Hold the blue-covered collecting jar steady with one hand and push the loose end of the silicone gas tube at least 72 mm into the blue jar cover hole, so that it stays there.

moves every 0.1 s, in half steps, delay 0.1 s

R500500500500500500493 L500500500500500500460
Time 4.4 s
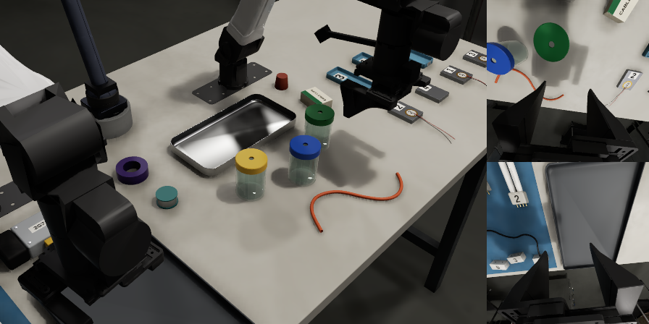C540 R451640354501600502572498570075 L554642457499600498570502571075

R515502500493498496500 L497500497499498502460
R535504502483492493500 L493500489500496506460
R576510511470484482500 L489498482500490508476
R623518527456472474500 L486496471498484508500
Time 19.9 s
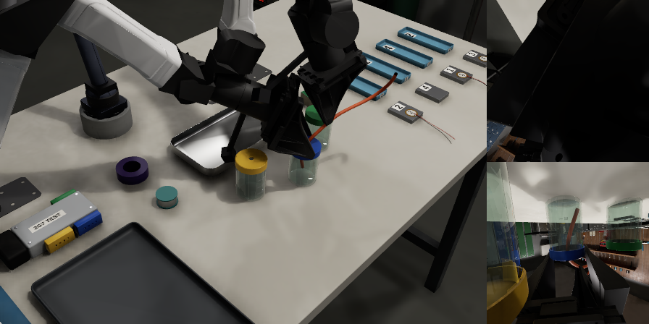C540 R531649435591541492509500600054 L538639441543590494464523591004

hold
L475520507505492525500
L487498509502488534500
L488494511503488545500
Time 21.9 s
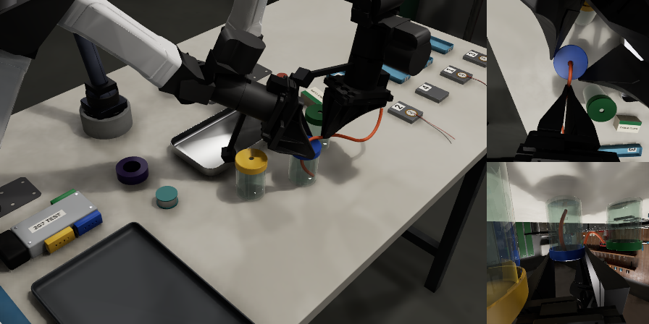C540 R532649435591540492509500600054 L537647441482597483458508590004

L487510494
L489512497498504508500
hold
hold
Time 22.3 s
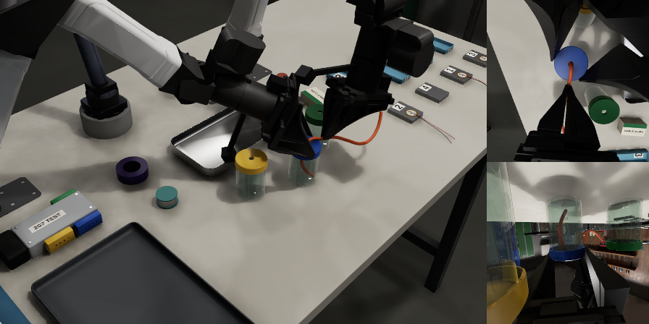C540 R532649435591540492509500600054 L537647441481596481459510591004

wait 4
L490512497500502506500
hold
hold
L490512497
hold
L490512497500502506521
hold
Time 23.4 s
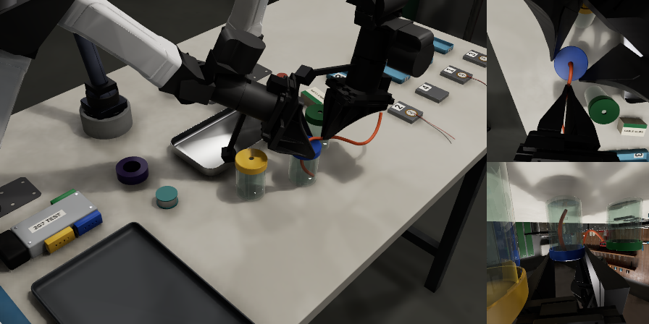C540 R532649435591540492509500600054 L537647441481596481459509591004

hold
L490512497500502506500
hold
hold
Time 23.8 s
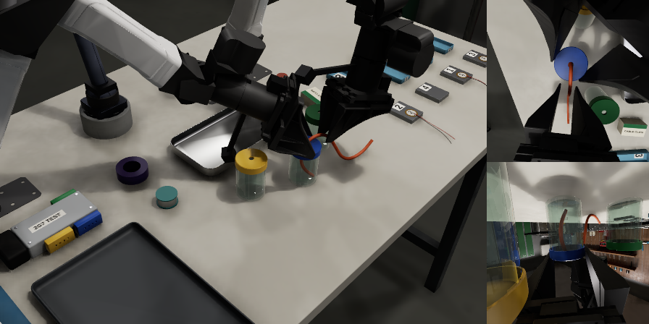C540 R532649435591540492509500600054 L537647441480596481459510591025

L499500502499502504500
L517474512497498497500
L532448518494496492500
L539424522490494486500
L536400526486494485500
L509382532482496490500
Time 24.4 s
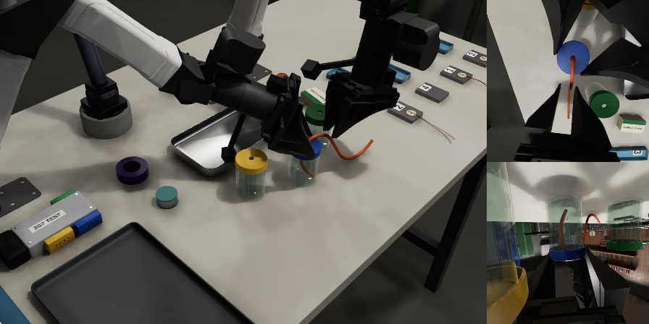C540 R532649435591540492509500600054 L542642443484596478456513589025

L488382534483500495500
L482394532484500497500
L482418524487500500500
hold
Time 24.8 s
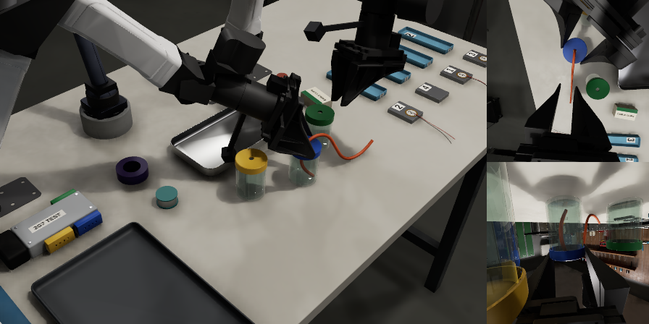C540 R532649435591540492509500600054 L542629446488595471455521587025

L490464512
hold
hold
R510504503501498498514
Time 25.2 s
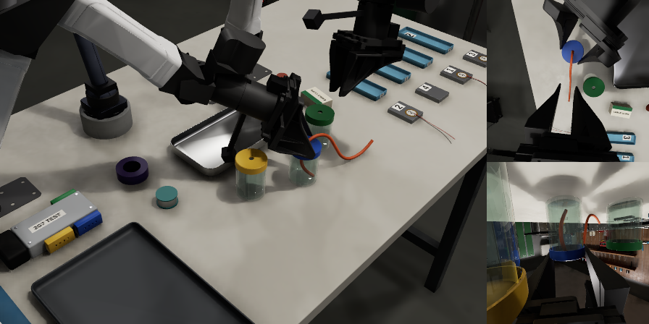C540 R532649435591540492509500600054 L541627447487595471454521587025

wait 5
R514482502504500493500
R521440500509500484500
R520410498513500477500
R511398497516502476500
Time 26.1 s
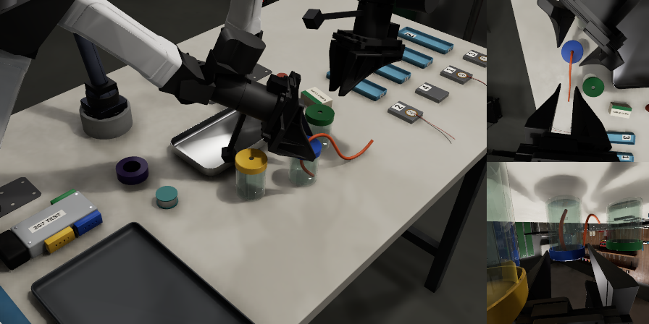C540 R532649435591540492509500600068 L541627447487595471455521587025

R492394498
R466402502511504485500
R435436507503502497500
R414484509493498510500
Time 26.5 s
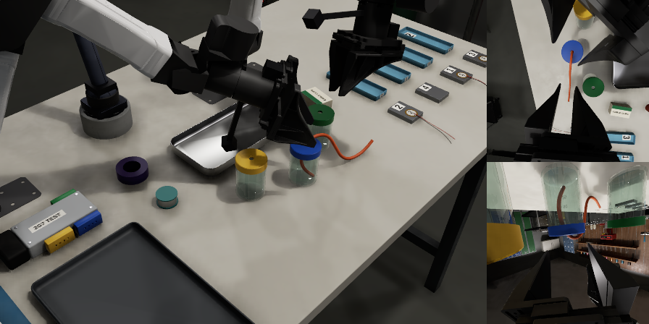C540 R530637435594533492510495599068 L541627447487595471455521587025

R404520506485496521500
R406534499482498524500
R426526490
R454506488
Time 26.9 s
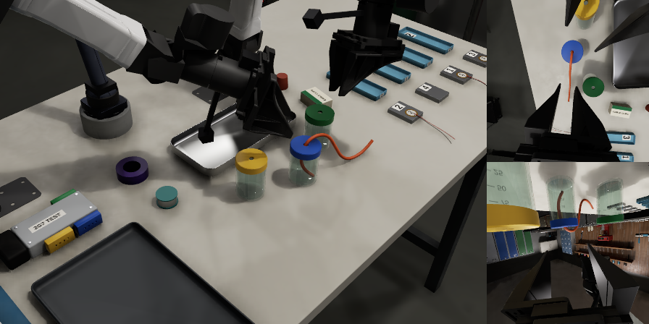C540 R518640437592540494507500600068 L541627447487595471454521587025

R476490491494502505500
R487486494496502501500
hold
R489490497
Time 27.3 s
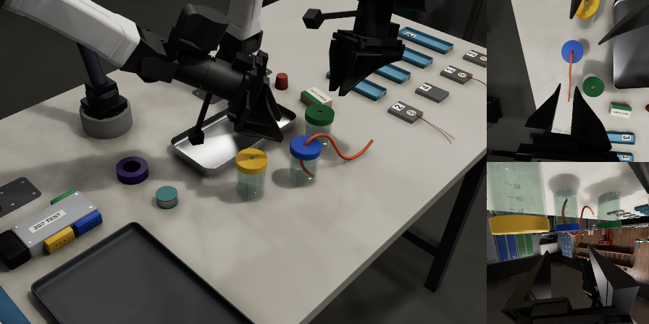C540 R517640436591541493508501600068 L541627447487595471454521587025

hold
hold
hold
hold
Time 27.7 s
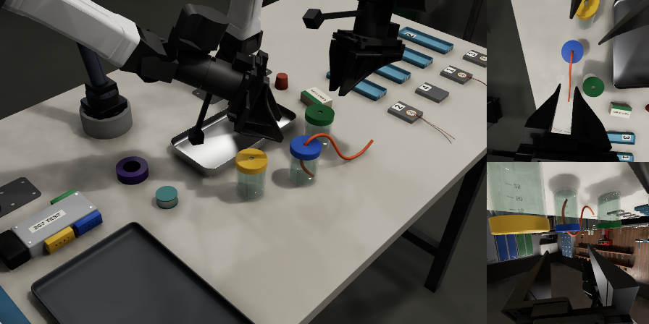C540 R517640436591541493508501600068 L541627447487595471454521587025

hold
hold
hold
hold
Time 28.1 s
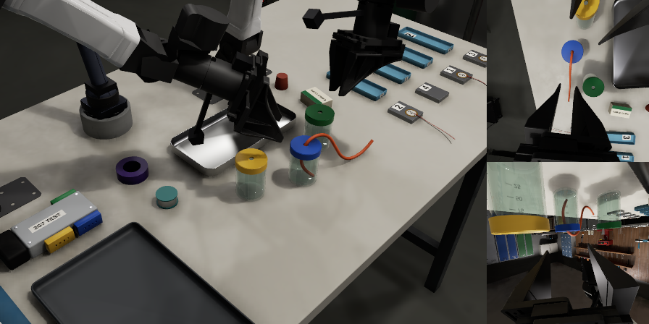C540 R517640436591541493508501600068 L541627447487595471454521587025

done
